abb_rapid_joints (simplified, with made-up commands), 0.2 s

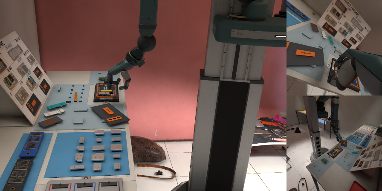R joints 89 60 118 -35 0, 80 -475 62, 0 0 -100, 1 -100 0, 5, tips 17 32 106, 18 62 108, 7 43 74. Torso joints 803. Base. Camera 1239 -202 527, -92 -13 -38, -15 99 3
MoveAbsJ [89.4,59.8,118.3,-35.2,-0.1], v10, fine, tool0;
g_MoveTo 5.4;
Set_thumb [17.3,32.3,106.2];
Set_index [17.8,62.2,107.8];
Set_middle [6.5,43.2,73.6];
Set_torso [802.9];
Set_base [0.0,0.0,0.0];

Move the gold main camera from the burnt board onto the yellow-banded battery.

MoveAbsJ [89.4,59.8,118.2,-35.1,-0.1], v60, fine, tool0;
g_MoveTo 5.9;
Set_thumb [17.4,32.3,106.2];
Set_index [17.5,62.0,107.6];
Set_middle [6.5,43.3,73.0];
Set_base [54.3,-3.1,-7.0];
